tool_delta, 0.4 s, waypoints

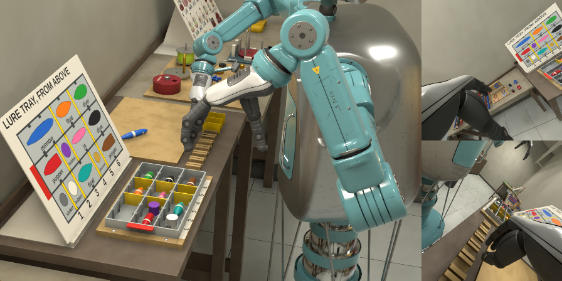R 10 831 1740, -3 100 -8, -22 -8 -97, 15, tips 15 32 125, 21 62 126, 4 62 125. L 50 511 1007, 0 100 0, 100 0 -1, 96, tips 15 12 123, 21 -106 124, 4 -106 125. Base. Camera 900, 2 45 89, 100 -5 0

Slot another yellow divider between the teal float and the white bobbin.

R518413493501501500501t500500500i500500500m500499500 L500500500500500500500 B500500500
